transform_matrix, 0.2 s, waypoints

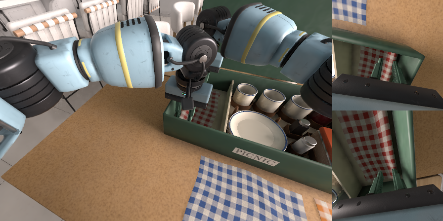R 682 -130 59, 1 1 -100, 39 92 1, 26. L 519 -57 58, -1 0 -100, 39 92 0, 26. Base. Head 0 48. Camera 242 0 391, 67 0 -74, 0 -100 0
right matrix: -0.919 0.394 0.008 0.682 0.394 0.919 0.006 -0.130 -0.005 0.009 -1.000 0.059; gripper: 0.026
left matrix: -0.922 0.388 -0.009 0.519 0.388 0.922 -0.001 -0.057 0.007 -0.005 -1.000 0.058; gripper: 0.026
base: 0.000 0.000 0.000
head: -0.001 0.839

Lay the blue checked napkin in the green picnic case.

right matrix: -0.919 0.394 0.007 0.680 0.394 0.919 0.005 -0.131 -0.005 0.007 -1.000 0.075
left matrix: -0.922 0.388 -0.010 0.518 0.388 0.922 -0.002 -0.059 0.009 -0.005 -1.000 0.074
